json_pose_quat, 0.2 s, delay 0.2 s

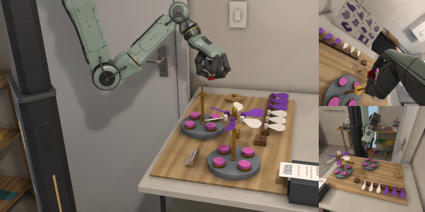R 483 -183 1072, -8 -7 -99, 52 -85 2, 13, tips 23 33 129, 24 77 130, 8 53 78, -14 50 69. Base. Camera -269 -1365 1622, 38 83 -42, 90 -44 -6
{"arm": {"position": [0.483, -0.183, 1.072], "rotation": [0.021, 0.962, 0.268, -0.047], "gripper": 0.013, "thumb": [0.023, 0.033, 0.129], "index": [0.024, 0.077, 0.130], "middle": [0.008, 0.053, 0.078], "ring": [-0.014, 0.050, 0.069]}, "base": [0.000, 0.000, 0.000]}

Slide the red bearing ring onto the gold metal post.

{"arm": {"position": [0.459, -0.154, 1.063], "rotation": [0.017, 0.960, 0.275, -0.049], "gripper": 0.000, "thumb": [0.023, 0.036, 0.128], "index": [0.024, 0.074, 0.129], "middle": [0.008, 0.053, 0.079]}}
